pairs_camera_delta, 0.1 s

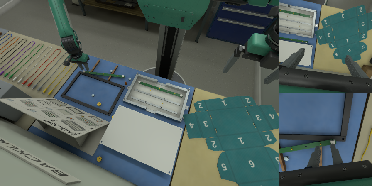R -367 -166 942, 4 49 87, -98 -13 12, 28. L 335 -59 437, 3 49 87, 93 31 -21, 110. Base. Camera 1549, -3 -49 -87

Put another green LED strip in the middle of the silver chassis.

R: position x=-21 y=+1 z=+12 rotation rx=+0.0 ry=-0.5 rz=-0.1 | L: position x=+0 y=+0 z=+0 | base forward=+0 left=+0 turn_left=+0.0
